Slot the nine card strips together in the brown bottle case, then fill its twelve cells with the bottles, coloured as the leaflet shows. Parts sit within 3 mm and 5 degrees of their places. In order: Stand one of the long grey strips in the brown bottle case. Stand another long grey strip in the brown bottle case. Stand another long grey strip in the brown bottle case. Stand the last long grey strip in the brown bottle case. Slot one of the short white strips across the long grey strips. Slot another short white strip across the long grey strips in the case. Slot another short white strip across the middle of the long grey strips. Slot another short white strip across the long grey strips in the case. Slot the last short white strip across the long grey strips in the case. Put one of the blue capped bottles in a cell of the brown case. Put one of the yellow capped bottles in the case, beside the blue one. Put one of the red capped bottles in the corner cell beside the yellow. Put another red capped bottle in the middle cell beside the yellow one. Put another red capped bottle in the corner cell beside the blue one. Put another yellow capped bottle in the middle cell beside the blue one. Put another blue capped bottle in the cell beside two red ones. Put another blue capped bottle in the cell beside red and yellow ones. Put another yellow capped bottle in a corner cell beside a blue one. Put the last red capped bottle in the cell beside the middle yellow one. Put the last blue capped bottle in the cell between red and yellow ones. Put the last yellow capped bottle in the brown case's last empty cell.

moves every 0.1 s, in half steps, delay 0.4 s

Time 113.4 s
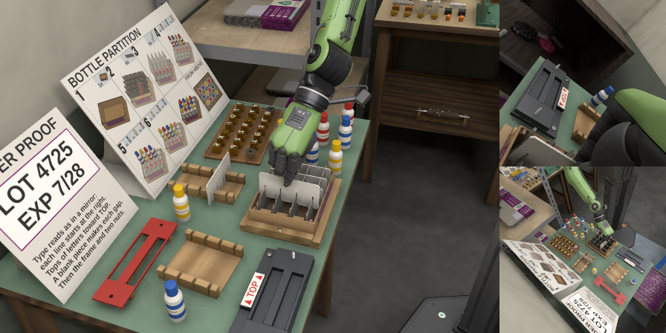C538 R511646427481598496449487415000t515539625i517550625m506545562r490543556e558555499

R500498500500498500500
R500498500500494500500
R500496500500494500500
R500498500500494500500
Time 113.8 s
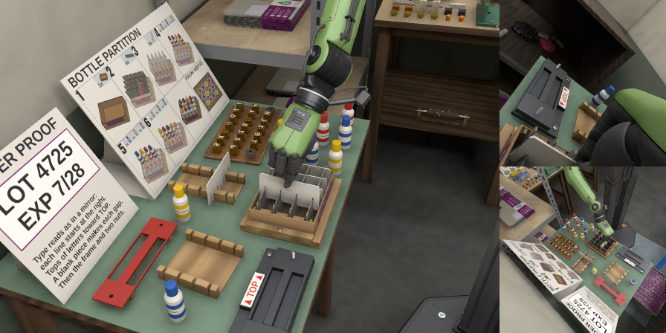C538 R511646427481598496449487415000t515539625i517550625m506545562r490543556e558555499

R500498500
hold
hold
R500504500
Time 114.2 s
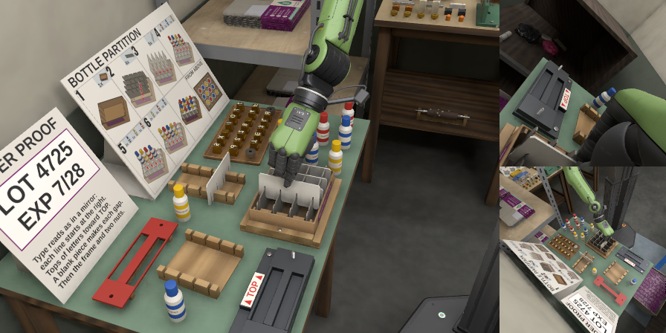C538 R511646427481598496452487413000t515539625i517550625m506545562r490543556e557554499

R500518500e500518500
R500534500e500534500
R500542500e500542500
R500538498e500538500
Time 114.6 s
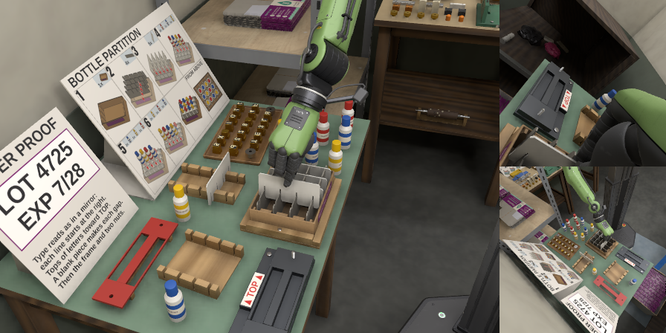C538 R511646427481598495453487413000t515539625i517550625m506545562r490543556e556553499

R500524498e500524500
Rt503516494
hold
hold
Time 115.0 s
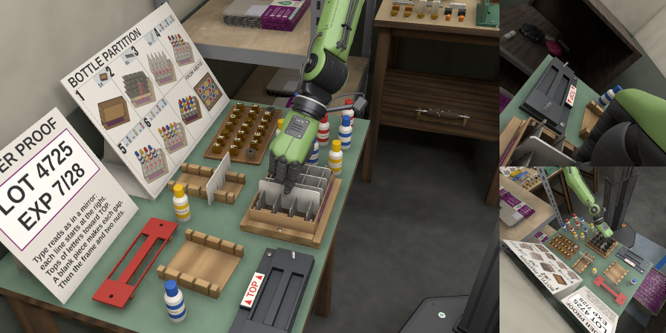C538 R511651427481598496453487413000t515539625i517550625m506545562r490543556e557559499

hold
Rt502512496i501494498
Rt501504499i500498500
Rt500499500i500501500
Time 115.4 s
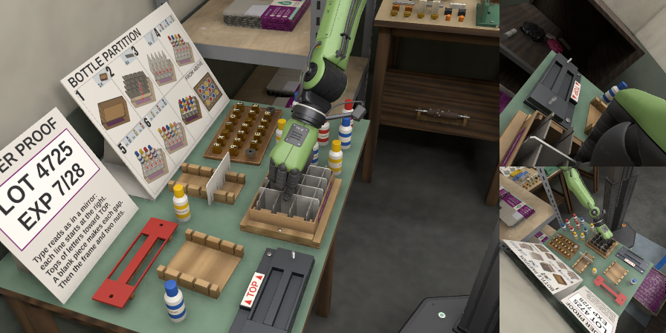C538 R511654427481598496453487413000t515539625i517550625m506545562r490543556e556562499

Rt500498500i500502501
Rt500496500i499502501
R500500500t500496500i499503501
Rt500492500i499509500m500499505r500498504
Rt500496500i499507500m500498507r500499505
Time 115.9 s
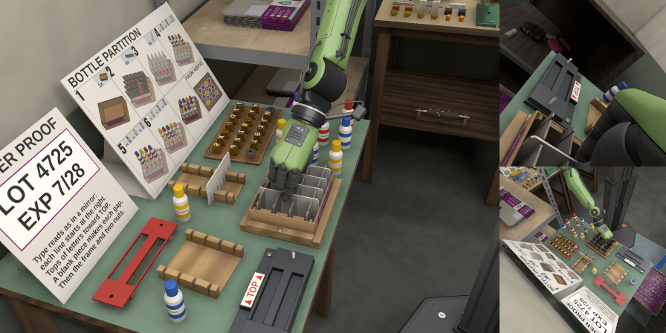C538 R511654427481598496453487413000t515539625i516552626m506545562r490543556e556562499

Rt500499500i499505499m500498506r500500507
Ri500502499m500498505r500499506
Rm500499504r500499505
hold
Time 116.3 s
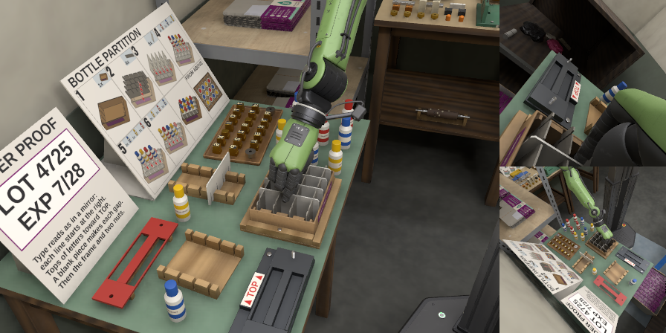C538 R511654427481598496453487413001t515534625i516556627m506545563r490542556e556562499

Rm500500502
Rm500501502r500500501
hold
R500500500500502500500
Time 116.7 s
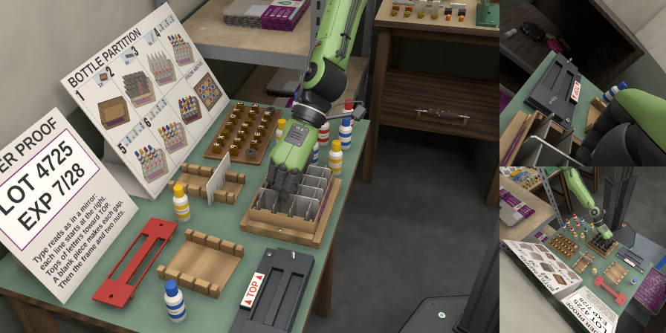C538 R511654427481598496453487413004t515532625i516560625m507542571r490541564e556562499

R500496498502508498500
R498488498506516496500i500499500
R496482498508524495500
R494480500508532495500
R492478503506536498500
R487476507506538500500
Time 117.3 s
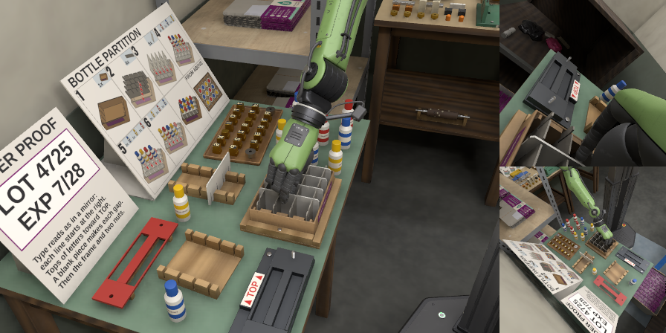C538 R511654427481598496451488414004t515533625i516561625m507543574r490541566e556562499

R479476513506538504500
R473478518506538506500
R468484524505540510500
R462490525503540510500
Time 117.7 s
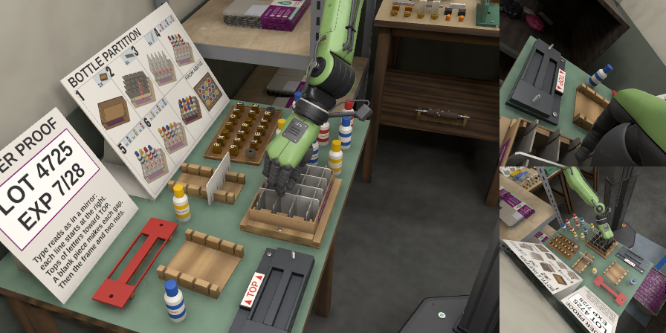C538 R510650427485599505434494425004t515533625i516560625m507543574r490541566e553558498

R462496527501538510500
R462498527499538510500
R460500525499540508500
R460500523499540508500
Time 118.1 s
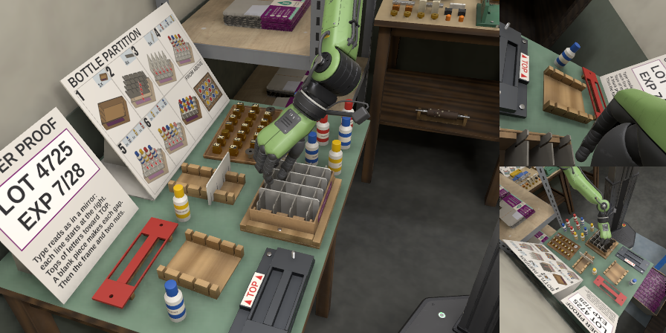C538 R505646431483598513416493446004t515533625i516560625m507543574r490541566e552559497

R460500521499538508500
R462500521500538506500
R462500523500540506500
R462498525500540504500
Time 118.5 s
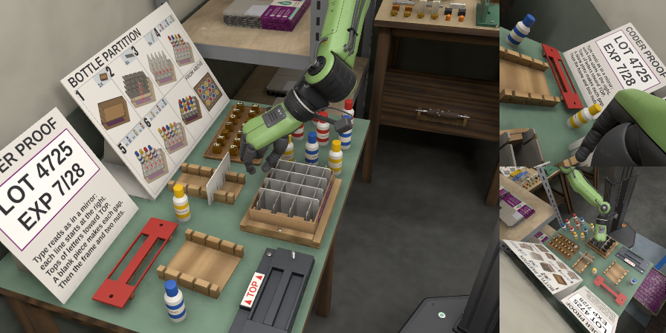C538 R497646437481597518405487471004t515533625i516560625m507543574r490541566e556568496

R460498525500540504500
R460498525500540502500
R460498525502538502500
R462498525502536500500
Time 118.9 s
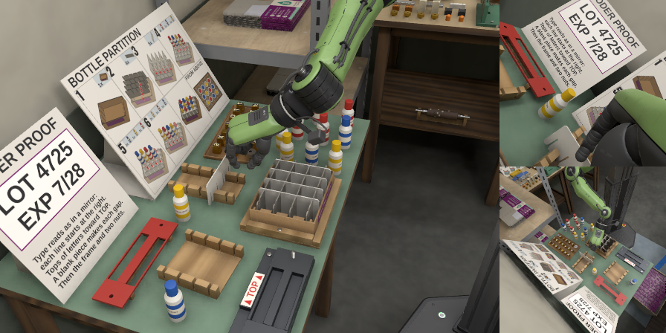C538 R490646442483596522401483499004t515533625i516560625m507543574r490541566e559579491

R468498522500532500500
R475498518500524500500
R487498511500514500500
R496498506
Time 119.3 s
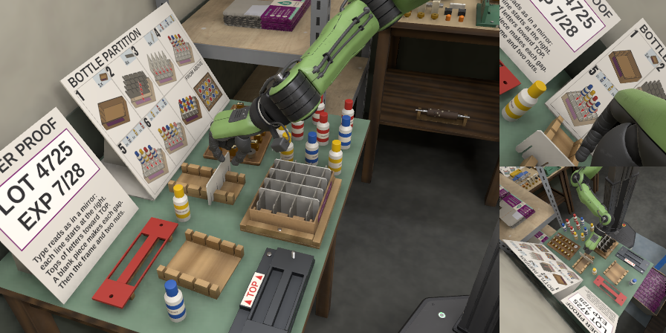C538 R482647447488596526405481526004t515533625i516560625m507543574r490541566e558587483

hold
hold
hold
hold
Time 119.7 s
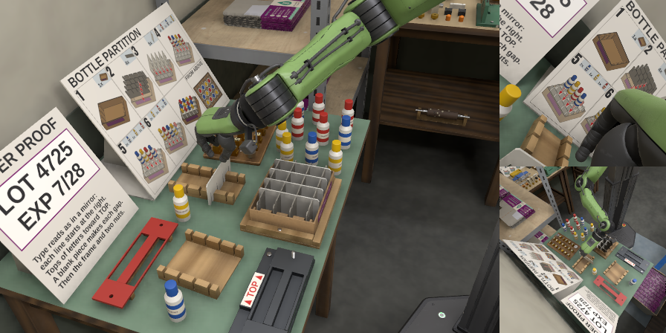C538 R477647450494596528411482543004t515533625i516560625m507543574r490541566e555590477

R500514500498498498500
R500530500496498496500
R500538500494498496500
R500534500494498498500
R500528502
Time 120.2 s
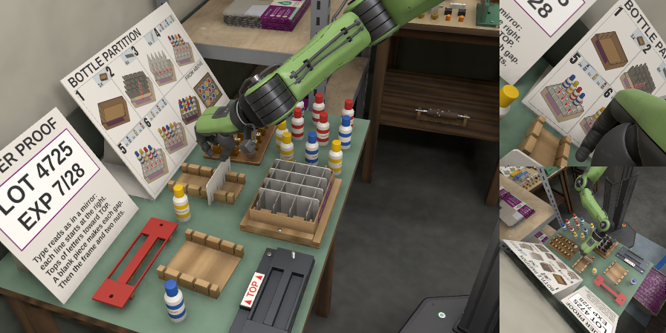C538 R476647450494596528411482543004t515533625i516560625m507543574r490541566e555590477

R502520502496500500500
R500510498498500500500
hold
R500500500
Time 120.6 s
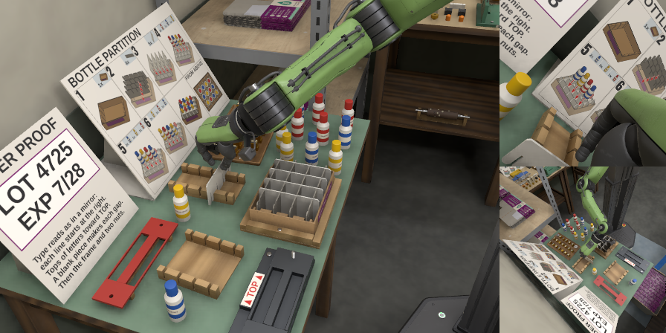C538 R476653450496597525410485542004t515533625i516560625m507543574r490541566e556592475

Rt500506499i500496500
hold
Rt500506500i500495500
Rt500504500i500495500
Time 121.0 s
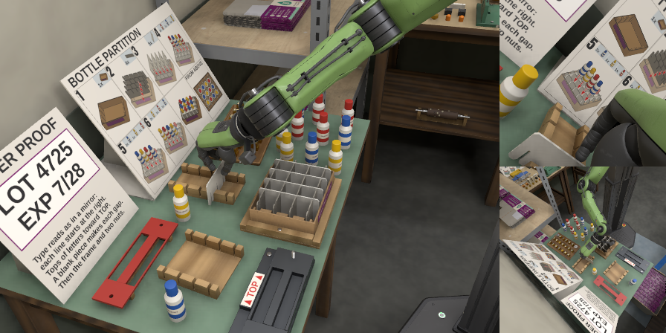C538 R476656450496597524410486542004t515533625i516560625m507543574r490541566e557593475

Rt500504500i501495500
Rt500502500
Rt501505498i501495498m500500499r500500499
Rt501509496i501491496m500500497r500500497
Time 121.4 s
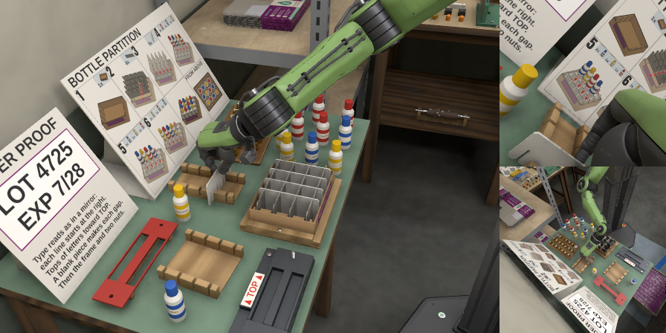C538 R477656451496597524410486542000t515538624i516556626m507543574r490541566e557593475

Rt502512495i502489495
Rt501511496i502490496m500500497r500500497
Rm500500497r500500497
Rm500500497
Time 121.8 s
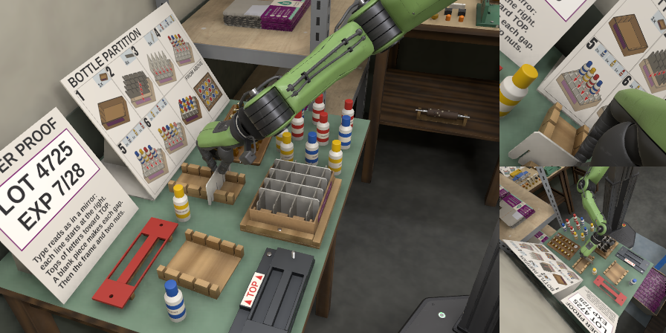C538 R477656451496597524410486542000t515540625i517553626m507543574r490541566e557593475

Rm500500497r500500497
R500498498
R500490498m500500497r500501497e500490500
R500474498e500474500
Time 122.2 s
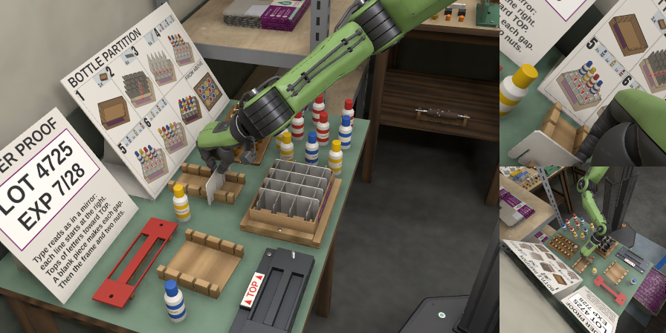C538 R477656451496597524410486542000t515541624i517553625m507543570r490541562e557593475

R500458500e500460502
R502446500m500501498r500501498e498452504
R502444502e500450504
R500446502e500450502
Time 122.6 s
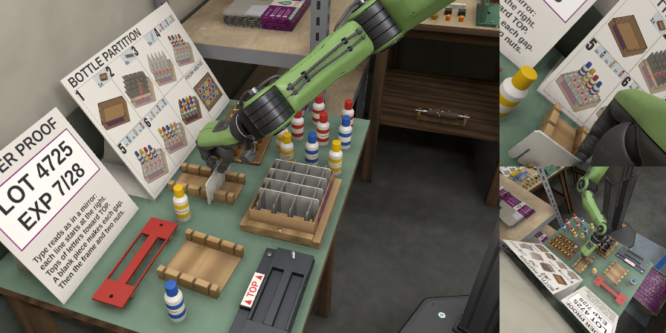C538 R477655450496597524410486542000t515541624i517553625m507543566r490541558e557593475

R500456500t502510497m500501498r500501499e500454498
R500470500e502464496
Re502482496
hold
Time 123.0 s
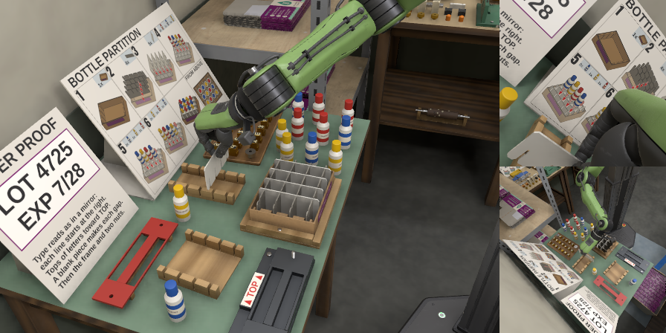C538 R477644450496597524410486542000t515541624i517553625m507544564r490542556e557583475

hold
hold
hold
R515494485500492500500
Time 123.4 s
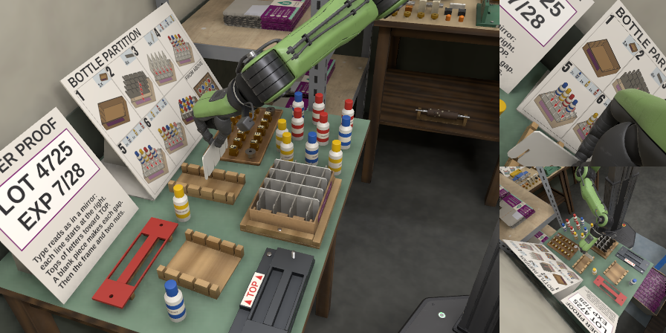C538 R477639451496597524410486542000t515541624i517553625m507545562r490543555e557576475

R528492474498482500500
R534492470498472500500
R530492472500466502500
R528492474500462500500
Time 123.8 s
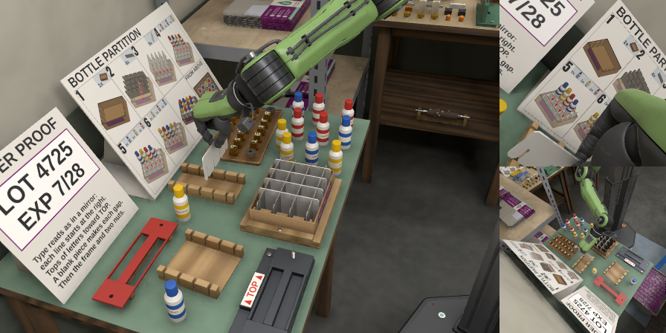C538 R477639450496597524410486542000t515541624i517553625m507545562r490543555e557576475

R528494474500460500500
R528496474500460500500
R526496476500460500500
R526496476500460500500
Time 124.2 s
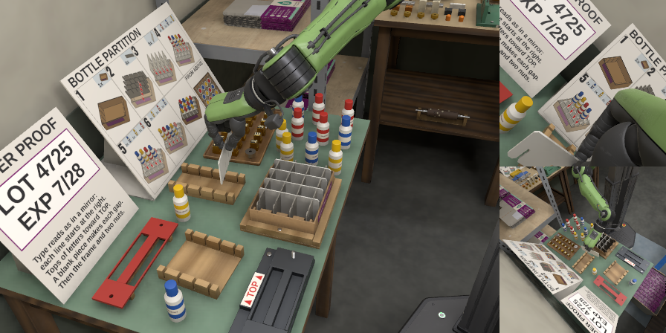C538 R483637445491597522404486523000t515541624i517553625m507545562r490543555e560574481

R526496476500460500500
R526494476500460500500
R526496478502460500500
R526496478502460498500
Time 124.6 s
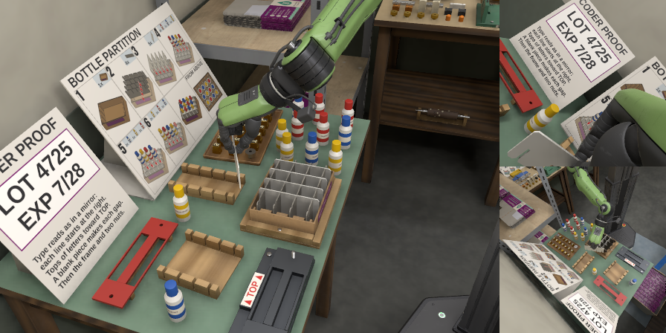C538 R488636440484597519401485494000t515541624i517553625m507545562r490543555e562568488

R526494478500460498500
R526494478500460498500
R524494478502460500500
R524494478502460500500
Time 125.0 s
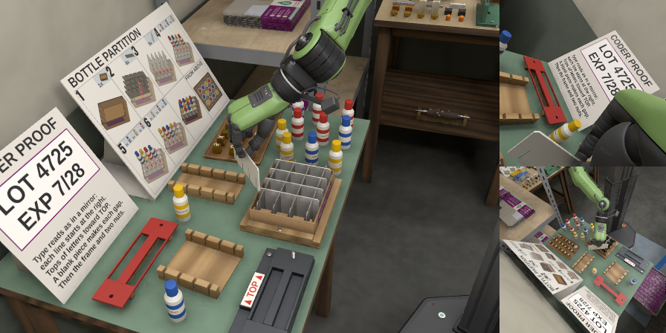C538 R493635435480597515407486466000t515541624i517553625m507545562r490543555e561561493

R526492478500460500500
R528492476500460498500
R526492476500460500500
R526494476500462500500
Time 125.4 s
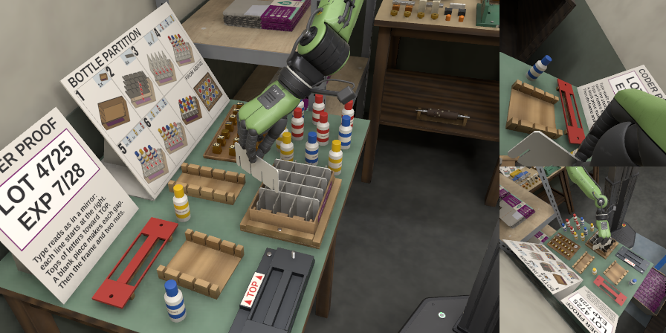C538 R497634430476597510420487441000t515541624i517553625m507545562r490543555e558554496

R528494476498466500500
R530492474496472500500
R528492476496480500500
R517494485
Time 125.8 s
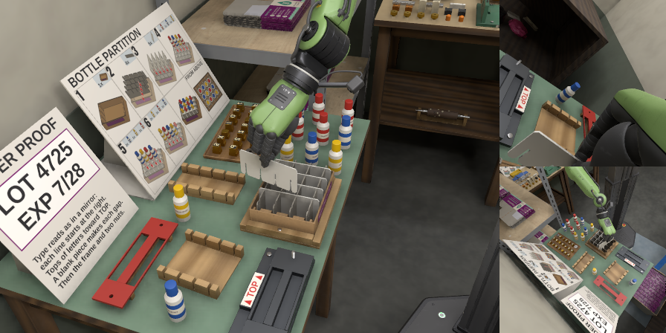C538 R503632425475597503440487421000t515541624i517553625m507545562r490543555e555547497

R506498494
hold
hold
hold
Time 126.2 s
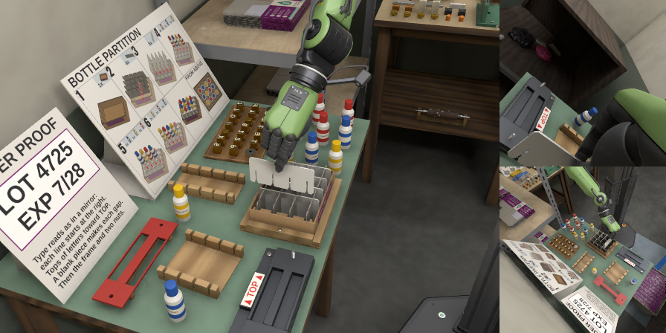C538 R508631420474597497455485412000t515541624i517553625m507545562r490543555e553544497

R500508500e502510500
R500526498e502528500
R500544498e502546500
R498554498e506556500
R498556500500498500500e510560503
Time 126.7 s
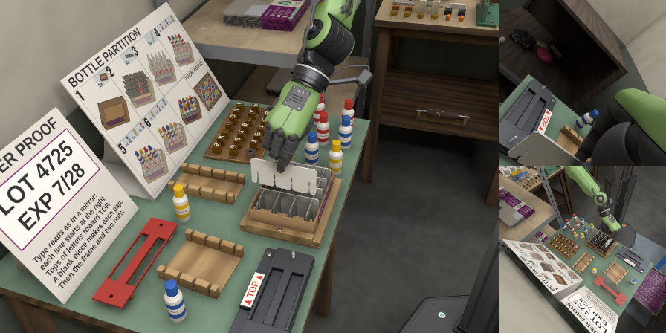C538 R509631419475597497455485412000t515541624i517553625m507545562r490543555e553544497

R500550498e504552500
R500540498e492536497
R500522498t503511496e492518497
hold
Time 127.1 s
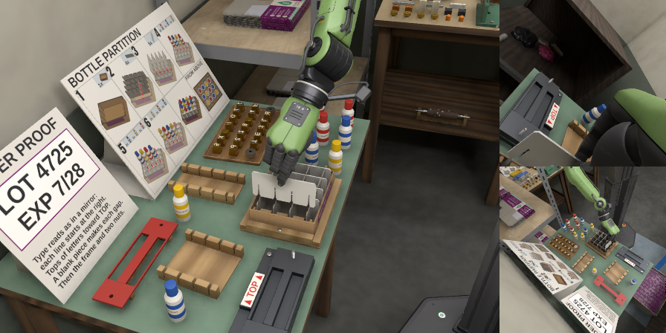C538 R509640419474597496455484412000t515541624i517553625m507545562r490543555e554552498

hold
R502498500
hold
hold
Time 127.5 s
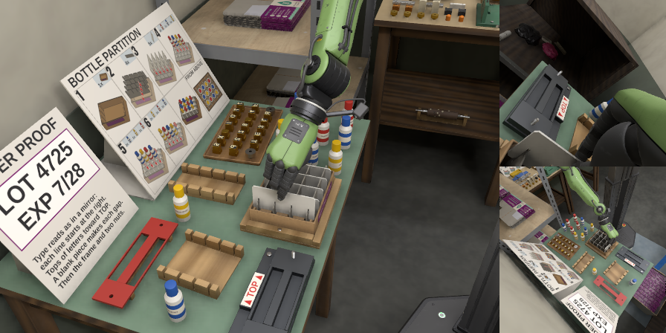C538 R508647419474597496456485412000t516541624i517553625m507545562r490543555e553560497

hold
R500508500e502508500
R500520500e502522500
R500536500e502538500
R500540498e500542500
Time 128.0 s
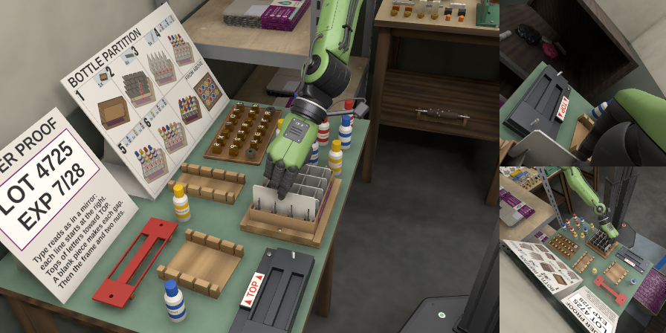C538 R509647419475597496456485412000t516541624i517553625m507545562r490543555e553560497

R500534498e500534500
R500516498e498518500
hold
hold
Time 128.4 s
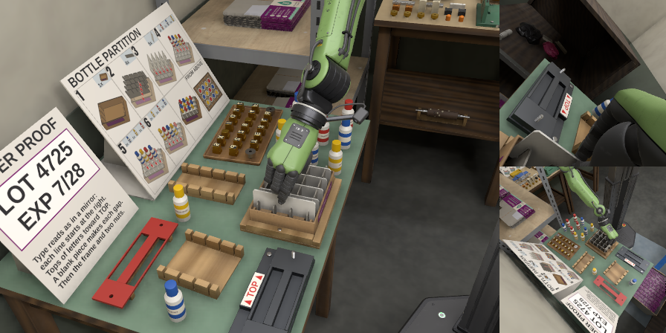C538 R509650419474597496456485412000t516541624i517553625m507545562r490543555e554564498

R500500500
hold
Rt502509497i501492497
Rt500503499i500497499
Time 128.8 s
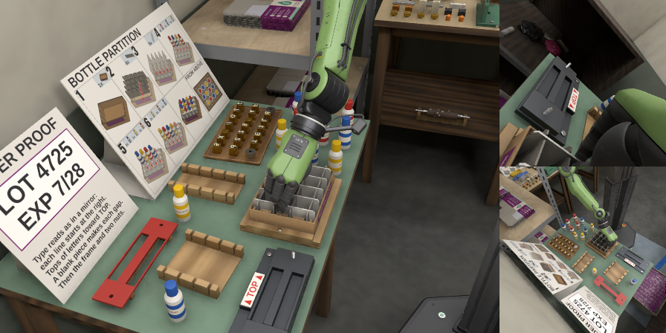C538 R509655419474597496456485412000t516541624i517553625m507545562r490543555e553568497

Rt500499500i500501500
Rt500498500i500502500
Rt500497500i500503500
Rt501496500i500504500
Rt500495500i499505500m500500502r500498504
Rm500498507r500499505
Rm500499505r500499506
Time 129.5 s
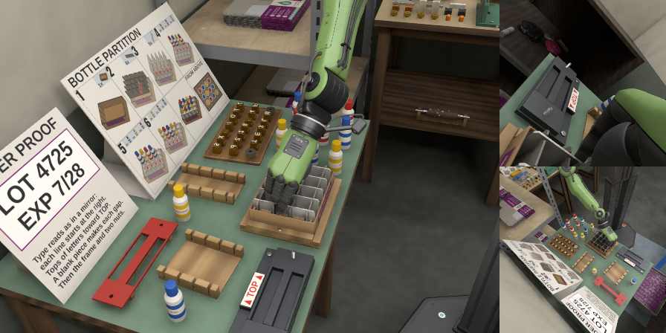C538 R509655419475597496456485412000t515539624i517555625m507545562r490543555e553568497

Rm500499507r500499506
Rm500500505r500499505
Rm500500505r500499504
Rr500499502
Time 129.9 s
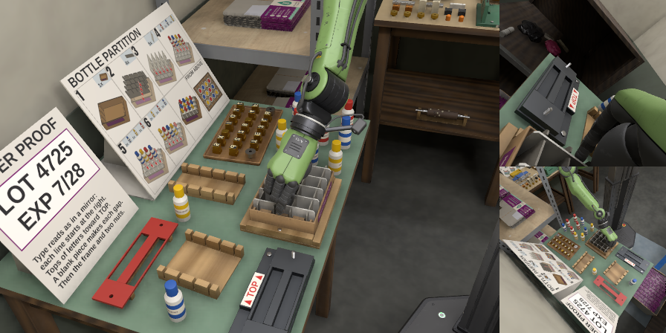C538 R508655419475597496456485412003t516534624i516560625m507544566r490542559e553568497

Rm499500502
hold
hold
R500492500e502494500
R500478500e502480500
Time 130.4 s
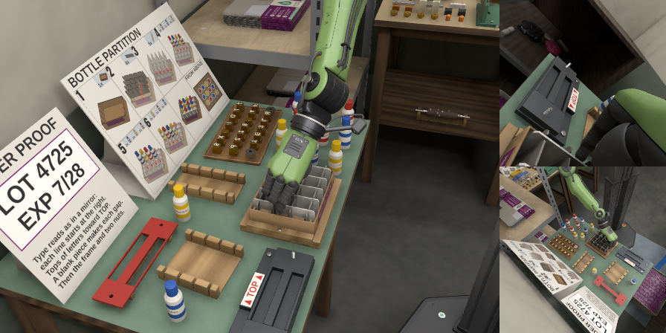C538 R508655419475597496456485412003t516534624i516560625m506544574r490540566e553568497

R500462500e500464500
R502448500e492448497
R502440500e484434495
R502442500e488440497
R502450502e498450500
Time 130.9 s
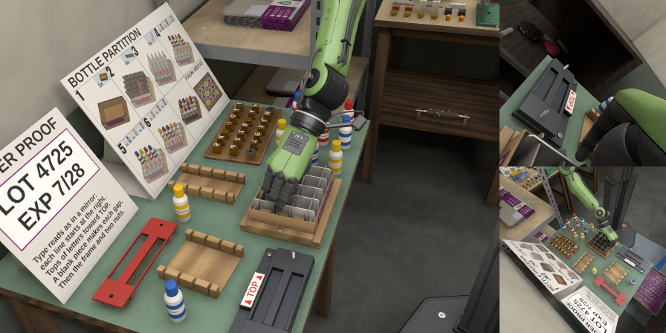C538 R508652419474597496456485412003t516534624i516560625m506544574r490540566e553566497

R502452504e502456500
R502450504e500454500
R502452502e504458500
R502464500e516472505
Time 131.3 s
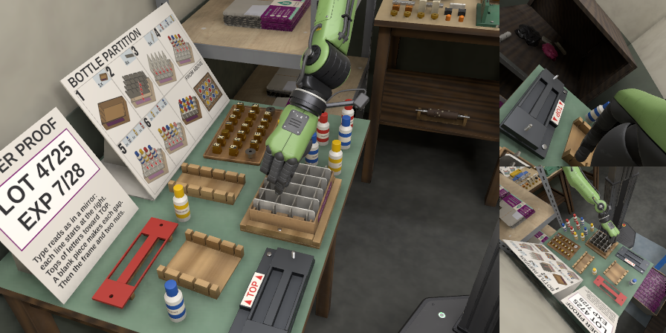C538 R508641419475597497456486412003t516534624i516560625m506544574r490540566e552554497

R502480502e514488503
R500494502
hold
R498500498
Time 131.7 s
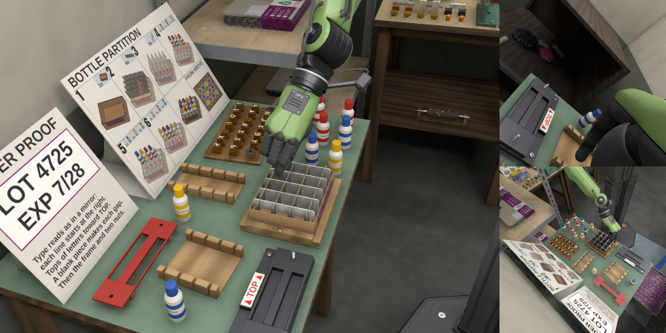C538 R509631419475597497456486412003t516534624i516560625m506544574r490540566e552545497

hold
hold
R495500492496502504500
R485504483491504509500
